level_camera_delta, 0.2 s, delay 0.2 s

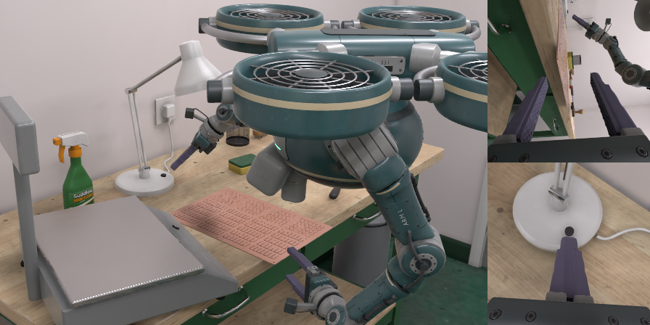R -179 741 1778, -67 73 9, 10 -2 99, 0. L 129 781 1301, -39 0 92, 0 -100 0, 60. Camera 1648, 1 38 93, 100 -3 0

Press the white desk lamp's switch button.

R493501501 L500500500
